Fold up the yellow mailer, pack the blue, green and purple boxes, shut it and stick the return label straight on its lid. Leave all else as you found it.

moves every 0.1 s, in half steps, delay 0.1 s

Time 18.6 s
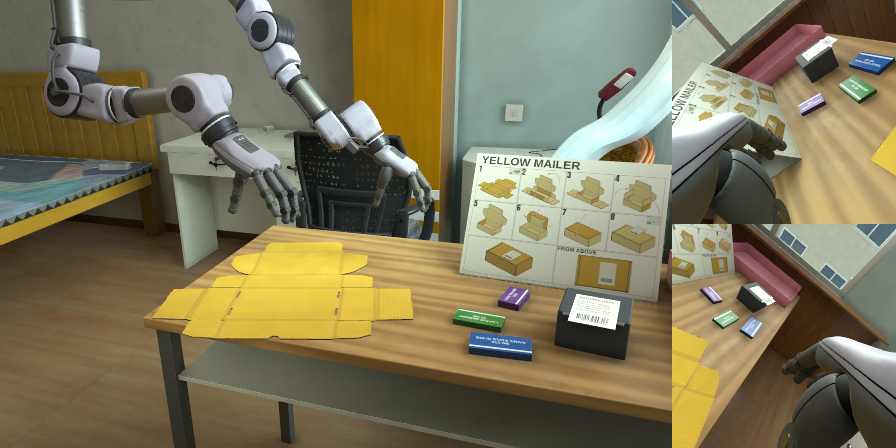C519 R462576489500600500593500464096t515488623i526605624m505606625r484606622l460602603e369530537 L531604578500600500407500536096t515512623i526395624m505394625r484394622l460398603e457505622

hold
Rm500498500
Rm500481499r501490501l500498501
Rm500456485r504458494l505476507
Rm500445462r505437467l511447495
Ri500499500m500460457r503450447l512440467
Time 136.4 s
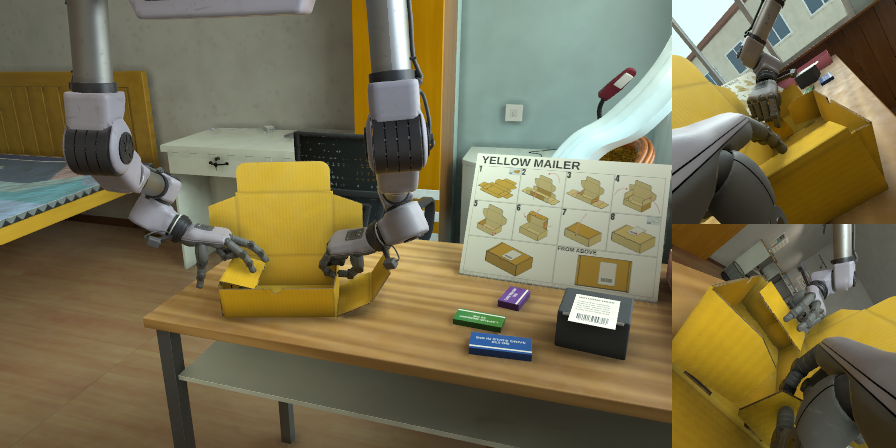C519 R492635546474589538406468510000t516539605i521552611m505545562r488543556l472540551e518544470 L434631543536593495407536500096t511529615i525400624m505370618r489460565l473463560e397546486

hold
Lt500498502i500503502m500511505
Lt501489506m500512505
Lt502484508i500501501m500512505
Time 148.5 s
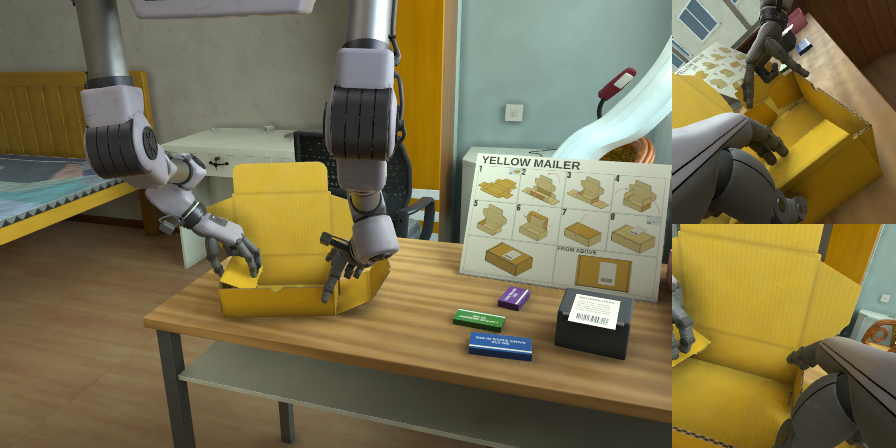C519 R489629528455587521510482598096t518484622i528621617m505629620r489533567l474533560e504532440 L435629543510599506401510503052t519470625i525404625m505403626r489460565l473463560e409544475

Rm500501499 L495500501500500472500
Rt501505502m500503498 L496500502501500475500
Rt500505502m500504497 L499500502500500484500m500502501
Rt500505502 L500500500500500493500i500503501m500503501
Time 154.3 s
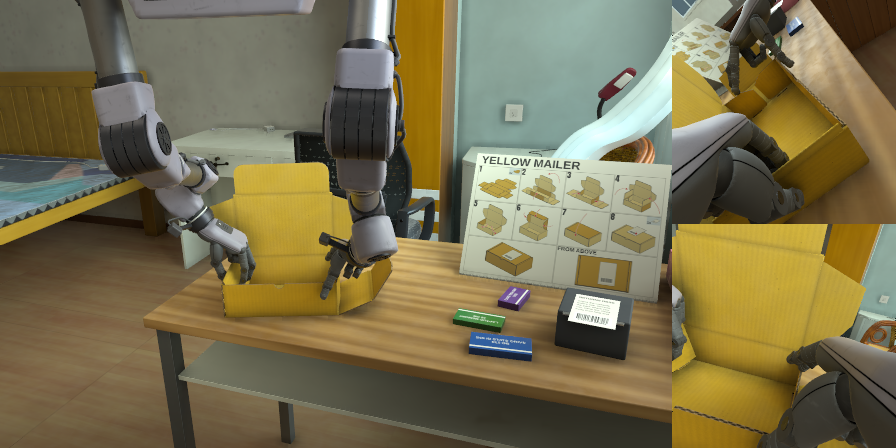C519 R489629528455587522510481598096t519499625i528621617m505626621r489533567l474533560e505532440 L434633542497600506400497501017t520462625i522430628m505430628r489460563l473463560e416543475

L499512497491498499500
Rt500502501m500508496 L498514499484498500500
Rt500503501m500513493 L497518501481498501500
R501502498t500503501m500513492 L497520501481498501500
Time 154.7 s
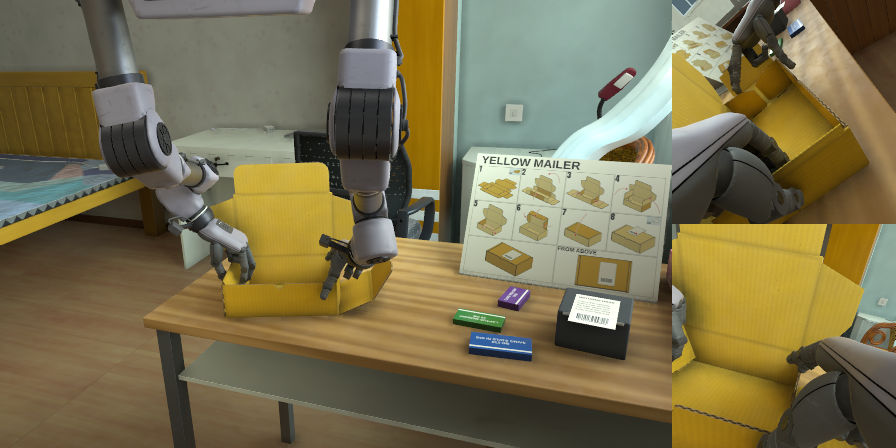C519 R489629528455587523510480597096t519501626i528621617m505628620r489533567l474533560e505532440 L434633542497600501400497501017t520462625i522430628m505430628r489459562l473463560e416544478

Rm500509494 L497522498481498501500i499509498
Rm500501500 L498524499481498501500i499510498
Rm500491506 Li499510498
Rm500487508 Li499510498
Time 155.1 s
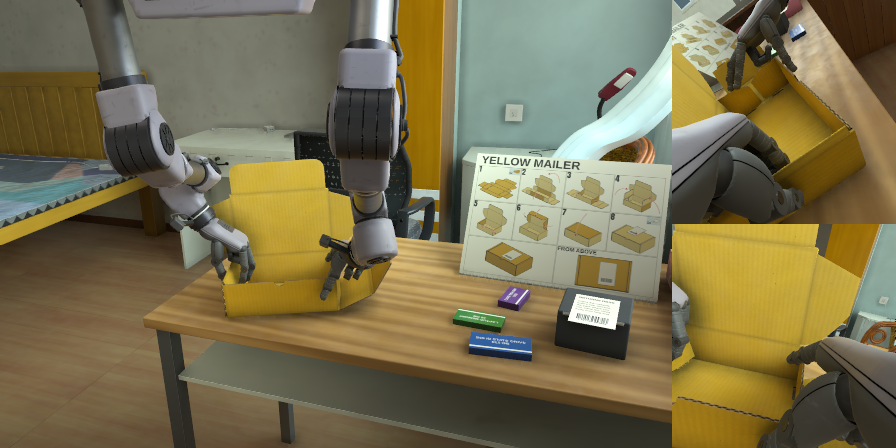C519 R489629528455587522510480597096t519503627i528621617m505639614r489533567l474533560e505532440 L434633543496600493400496501015t520463625i522433628m505432628r488459559l473463560e416544481

hold
hold
hold
hold
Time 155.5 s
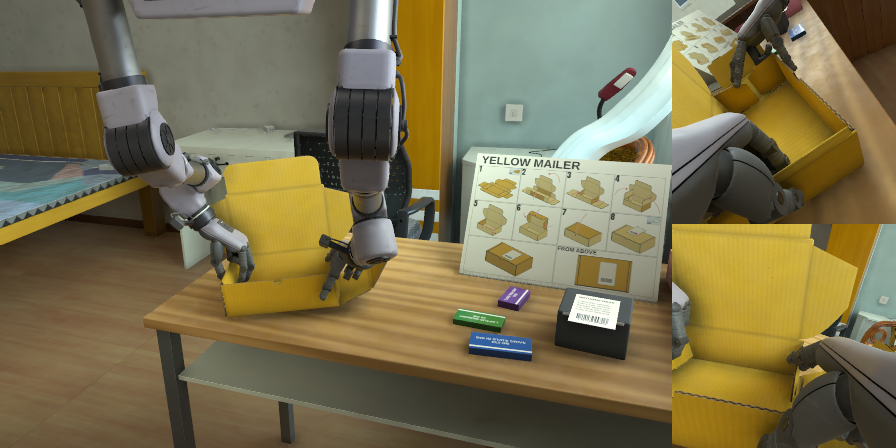C519 R489629528455587522510480597096t519503627i528621617m505627621r489533567l474533560e505532440 L434634543496600493400496501014t520463625i522434628m505434627r488459558l473463560e416544481

hold
R501500498 L505520496t496495498i499512497m500508497l500500499
L506520497493500500500t497483493i498518494m500514494r500501505l500500498
L506522497490500501500t500471486i498523491m500518491r500500503l500500497
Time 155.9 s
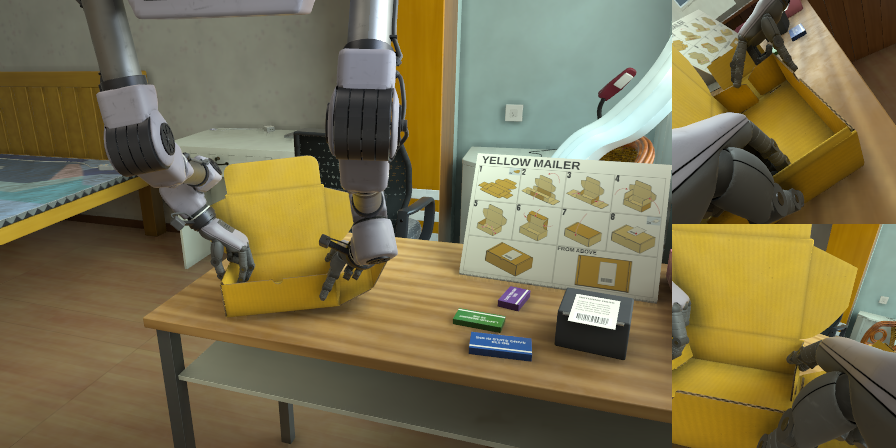C519 R489629528455587522510480597096t519503627i528621617m505627621r489533567l474533560e505532440 L435634543496600493400496501012t518465625i522438627m505438626r488459558l473463559e416544481

L502522497t502466484i498522491m500516492r500499501
L501522498489498498500r500499501l500500497
L504522498t502467484r500500501
Li499517493r500500501l500500498
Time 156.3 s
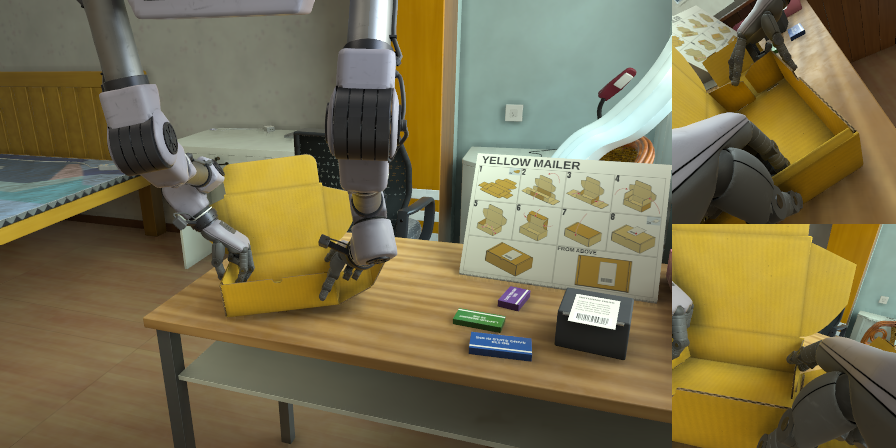C519 R488629528455586522510480597096t519503627i528621617m505627621r489533567l474533560e505532440 L434635542494599489400494501007t517464625i521443625m505443624r488457555l473463555e417544483

Ll500500498
hold
Ll500499498
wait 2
Lm500510495l500499499
R504498500
hold
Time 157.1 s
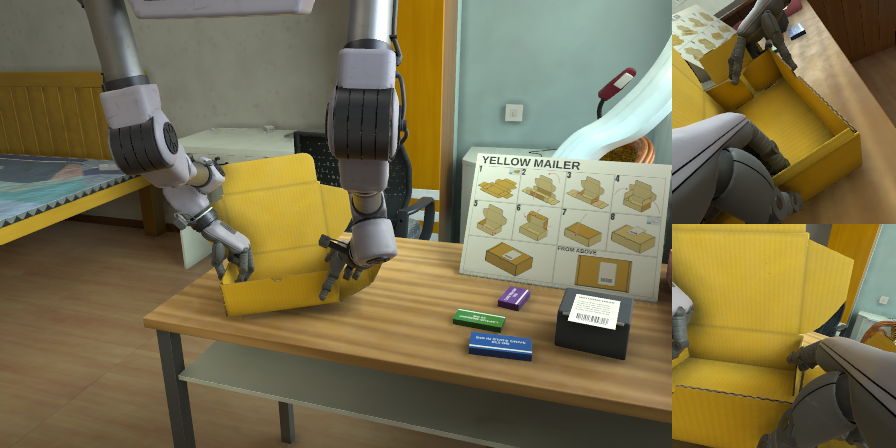C519 R488629528455586522510480597096t519503627i528621617m505627621r489533567l474533560e505532440 L434635542494599489400494501006t517465624i521443625m505443623r488457554l473461552e417544483

Ll500499499
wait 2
R504500500 L506518497
R507500500 L508516498
R512500500 L511514497
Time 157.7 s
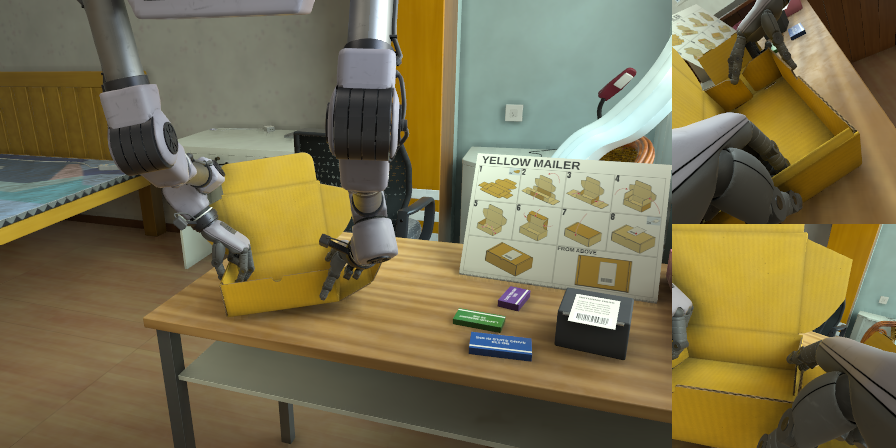C519 R489629528455586522510480597096t519503627i528621617m505627621r489533567l474533560e506532440 L435635543494599489400494501006t517464624i521443625m505443623r488457554l472460551e417544483

L511514497
R507500500
L505514496
hold
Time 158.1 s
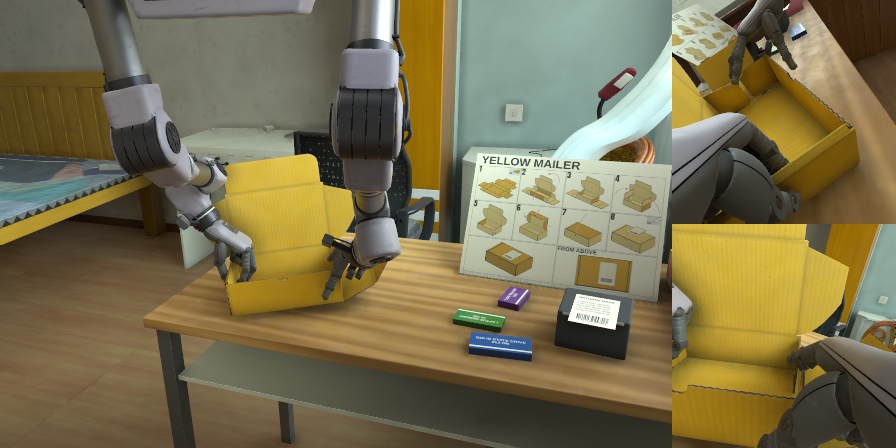C519 R490629528455586522510480597096t519503627i528621617m505627621r489533567l474533560e507532440 L436635543494599489400494500006t517464624i521443625m505444623r488457554l472460551e418544484

hold
Lt498490498i499509496m500512493r500500501
Lt500479493i499511496
hold
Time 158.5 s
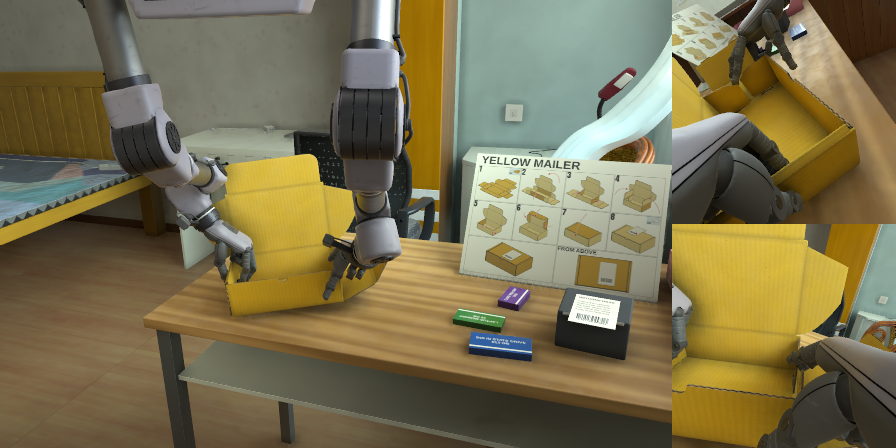C519 R490629528455587522510480597096t519503627i528621617m505627621r489533567l474533560e507532440 L436635543495599489400495500006t516467625i521445624m505446622r488457554l472460551e418544484

Li499508497m500508495
hold
Lt501478492
Lt501478493
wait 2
R500462500504494498500
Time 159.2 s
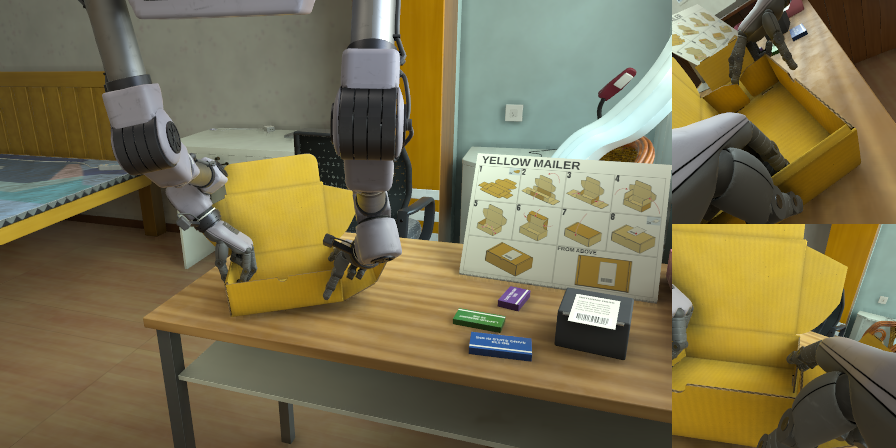C519 R490629528455587522510480597096t519503627i528621617m505627621r489533567l474533560e507532440 L436635543495599488400495500006t516466625i521445625m505446622r488457554l472460551e417544484

R497424501508484493500
R491420508517460487500
R484440521527438481500
R480454527532428477500
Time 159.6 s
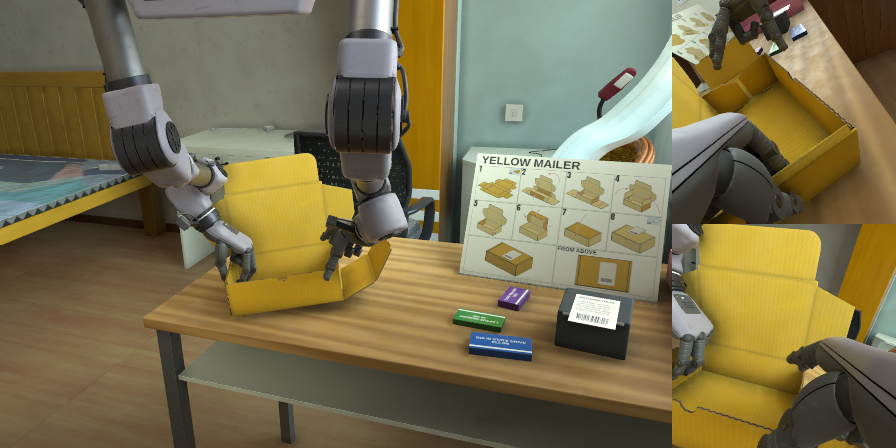C519 R488615530457588521483469594096t519503627i528621617m505627621r489533567l474533560e507529436 L436635543495599488400495500006t516466625i521445625m505446622r488457554l472460551e417544484

R479464525532428477500
R487480515520454486500
R497494505507482495500
hold
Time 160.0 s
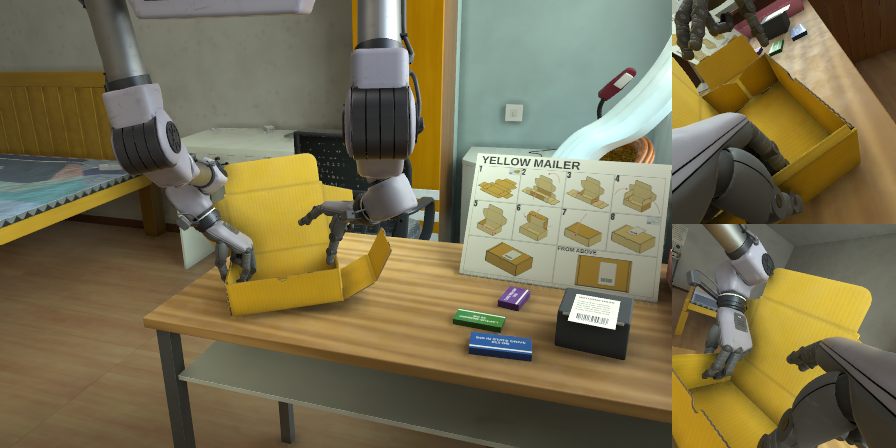C519 R486610533461590520449461577096t519503627i528621617m505627621r489533567l474533560e510532440 L436635543495599488400495500006t516466625i521445625m505446622r488457554l472460551e417544484

hold
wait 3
R500500500
hold
hold
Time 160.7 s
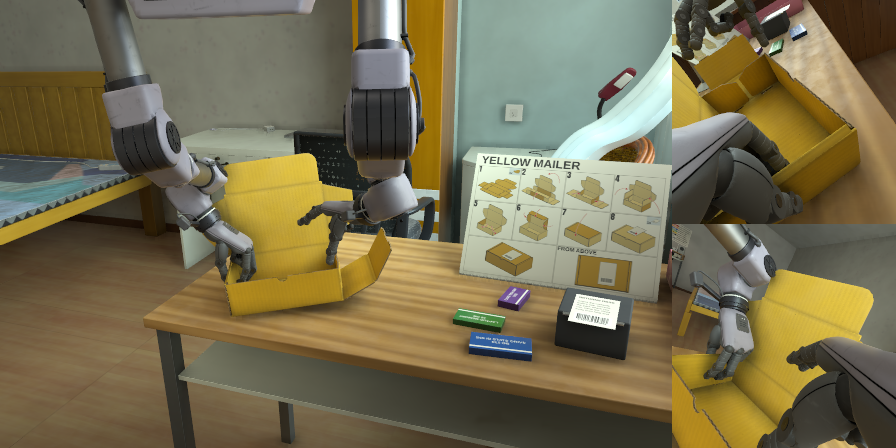C519 R485610533460590520449460577096t519503627i528621617m505627621r489533567l474533560e510532440 L436635543495599488400495500005t516466625i521445625m505446622r488457554l472460551e417544484

hold
Ri500501499m500499500
Rt499496499i500497502m500496501r500501500
Rt498491498i499491505m500490503r500502500l500501500
Rt496487497i499488506m500485504r500504500l499502500
Rt497488497i499489505m500484503r500505501l499504499
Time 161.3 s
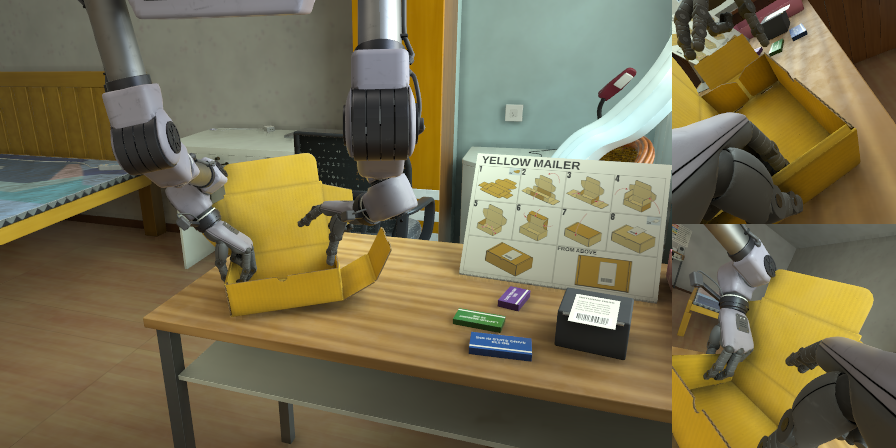C519 R485610533460590520449460577096t518497626i527614621m505620623r489534567l474533560e510532440 L436635543495599488400495500005t516466625i521445625m505446622r488457554l472460551e417544484

Rr500504500l499504499
Rr500503499
hold
hold
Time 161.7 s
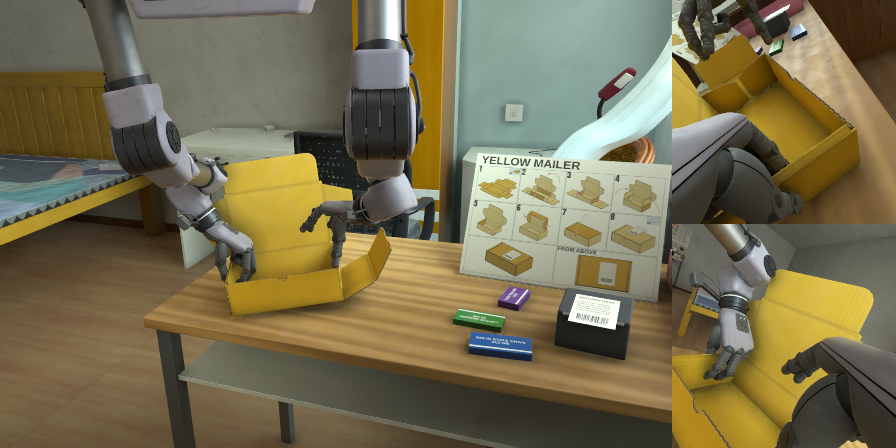C519 R485610533460590520449460577096t516488623i526606624m505606625r489539566l473538559e510532440 L436635543495599488400495500005t516466625i521445625m505446622r488457554l472460551e417544484

R490496510513470489500t499504501i500497501m500496500 Lt500484495i500503499m500498502r501503511l501502508
R479490520528440479500t499507501i499494501m500493500 Lt502473489i499509496m500504499r500502509l500502506
R475492527533426475500t500510501i499491501m500490500 Lt503463483i499514494m500509496r500501506l500500502
R474498524533422475500t500506500i500495500m500495500 Lr500500503l500500498
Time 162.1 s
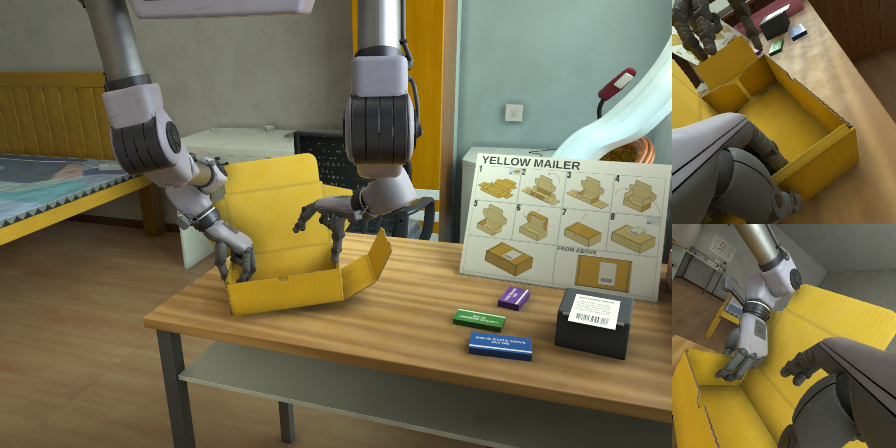C519 R482609537464591522423458548089t515495624i525599626m505599625r489540566l473538559e510537447 L436635543495599489400495500003t516464625i521445625m505446623r488458555l473462556e417544484

R473506526531424474500t500504500i500496500m500495500 Li499515494r500500502l500500498
R473516526531426474500t500504500i500499500 Lr500500502l500499498
R476536521529432473500t500510501i500496500m500494500r500501498l500500498 Ll500499498
R480556519528440472500t499500500i500499500m500499500r500501500l500500501 Lr500500501l500499498
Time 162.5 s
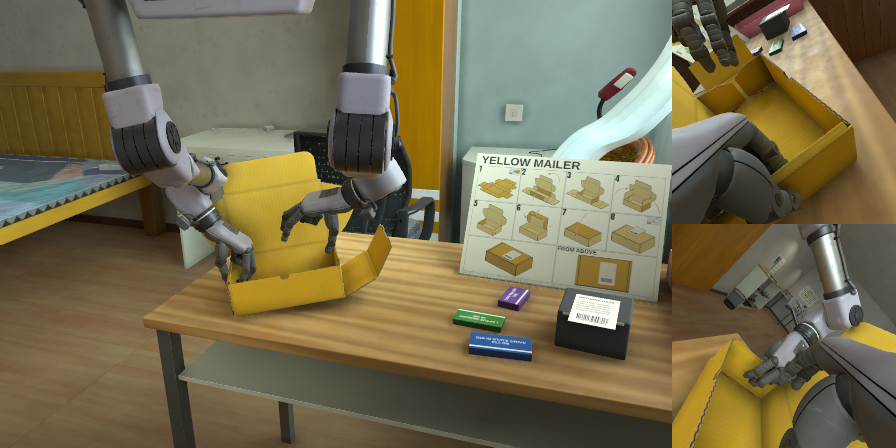C519 R476613542470592526405470493077t515502625i525595626m505594625r489540566l473538559e502542463 L436635543495599489400495500003t516464625i521445625m505446622r488457555l472461553e417544484

R491576508519464474500t500497500l500500501
R499586502514488480500r500500501l500500501 Ll500499498
R505580496511500485500
R506564497510502490500
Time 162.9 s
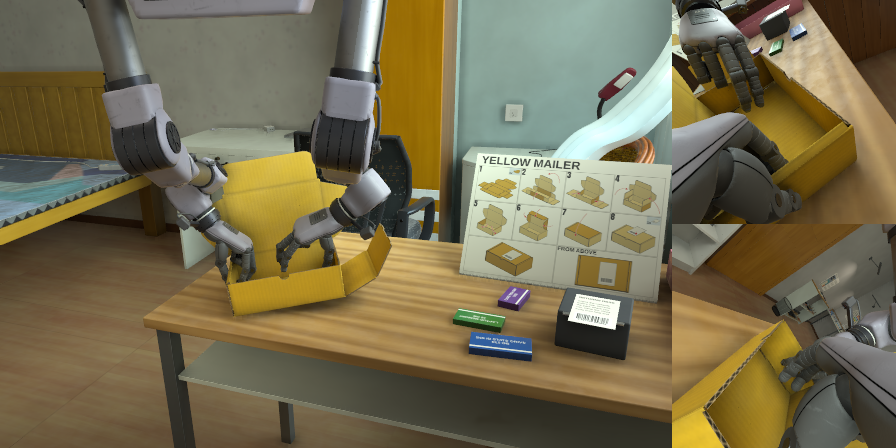C519 R476630543478592532404486476080t515499625i525594626m505594625r489540566l473538560e498544471 L436635543495599488400495500003t516464625i521445625m505446622r488457554l472460551e417544484

R506548497507500495500 L503510495501500498500
R505534496504500498500 L504508493504500498500
R501530498505502496500 L502508492506500497500
R499532497507502495500 L502506492509500496500
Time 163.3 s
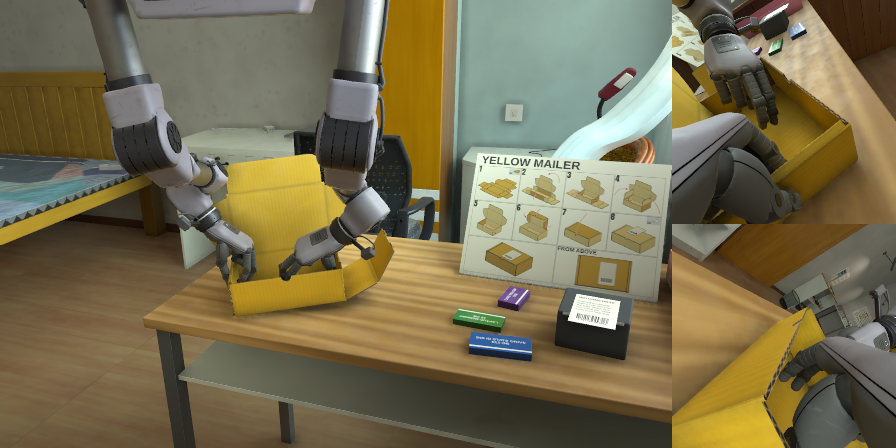C519 R477638544482591537404491475080t515500625i525594626m505594625r489540566l473538560e499544474 L437635543495600492400495501003t516464625i521445625m505447623r488456555l472460551e418544482

R498530496509500496500 L500506493507500495500
R499524495506500497500 L500506493505498496500
R499516490504506498500
R499514486500510500500t503500500 L499508495500498496500
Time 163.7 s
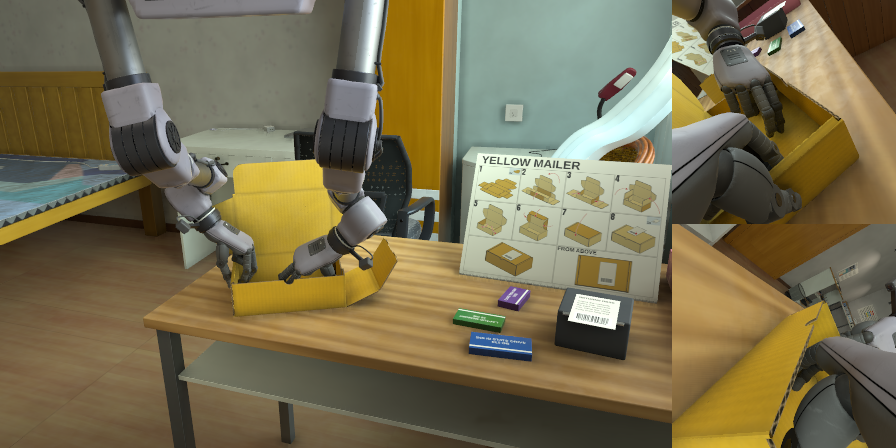C519 R476641543484590542403494476080t512499624i525595625m505594625r489540566l473538560e499544473 L437635543495600497400495501003t516464625i521445625m505446623r488456555l472460551e418544480

R498514480498510499500t504500500
R497514477499510497500t505500500
R499516478t506501500
R498518480t506501500
